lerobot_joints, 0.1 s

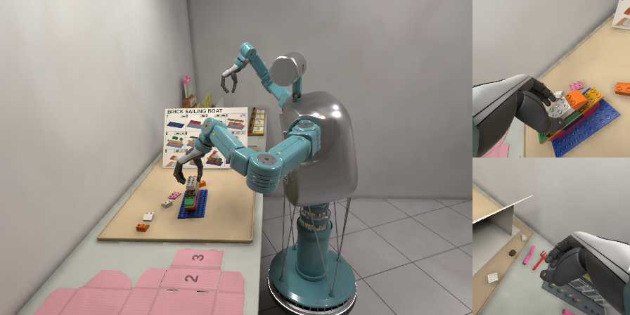R joints 131 70 -66 114 91 -110 49, 426 -349 324, -1 0 -100, 99 -14 -1, 16, tips 15 31 124, 21 63 125, 4 62 125. L joints 98 65 -73 123 63 -84 62, 519 284 116, 0 0 -100, -99 -10 0, 40, tips 15 -19 125, 21 -74 126, 4 -74 126. Torso joints 217. Base. Camera 241 1240 617, 10 -91 -40, -100 -8 -5
{"right_j1.pos": 131.1, "right_j2.pos": 69.7, "right_j3.pos": -65.6, "right_j4.pos": 113.7, "right_j5.pos": 91.2, "right_j6.pos": -110.3, "right_j7.pos": 49.5, "right_grip.pos": 17, "right_thumb_x.pos": 15.3, "right_thumb_y.pos": 31.1, "right_thumb_z.pos": 124.3, "right_index_x.pos": 20.8, "right_index_y.pos": 62.7, "right_index_z.pos": 125.0, "right_middle_x.pos": 4.2, "right_middle_y.pos": 62.4, "right_middle_z.pos": 125.1, "left_j1.pos": 97.7, "left_j2.pos": 65.5, "left_j3.pos": -73.0, "left_j4.pos": 123.0, "left_j5.pos": 62.9, "left_j6.pos": -84.5, "left_j7.pos": 62.0, "left_grip.pos": 41, "left_thumb_x.pos": 15.1, "left_thumb_y.pos": -19.2, "left_thumb_z.pos": 124.6, "left_index_x.pos": 21.4, "left_index_y.pos": -73.9, "left_index_z.pos": 125.5, "left_middle_x.pos": 4.1, "left_middle_y.pos": -74.0, "left_middle_z.pos": 125.5, "t1.pos": 217.2, "forward.pos": 0.0, "left.pos": 0.0, "turn_left.pos": 0.0}

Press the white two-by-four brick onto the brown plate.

{"right_j1.pos": 131.1, "right_j2.pos": 69.7, "right_j3.pos": -65.7, "right_j4.pos": 113.7, "right_j5.pos": 91.1, "right_j6.pos": -110.2, "right_j7.pos": 49.5, "right_grip.pos": 17, "right_thumb_x.pos": 15.2, "right_thumb_y.pos": 31.3, "right_thumb_z.pos": 124.2, "right_index_x.pos": 20.8, "right_index_y.pos": 63.3, "right_index_z.pos": 124.9, "right_middle_x.pos": 4.2, "right_middle_y.pos": 63.2, "right_middle_z.pos": 125.0, "left_j1.pos": 98.8, "left_j2.pos": 65.4, "left_j3.pos": -71.9, "left_j4.pos": 122.5, "left_j5.pos": 64.6, "left_j6.pos": -85.5, "left_j7.pos": 60.7, "left_grip.pos": 24, "left_thumb_x.pos": 15.0, "left_thumb_y.pos": -30.2, "left_thumb_z.pos": 124.6, "left_index_x.pos": 21.4, "left_index_y.pos": -62.9, "left_index_z.pos": 125.5, "left_middle_x.pos": 4.1, "left_middle_y.pos": -64.0, "left_middle_z.pos": 125.5, "t1.pos": 217.2, "forward.pos": -0.1, "left.pos": 0.1, "turn_left.pos": 0.0}
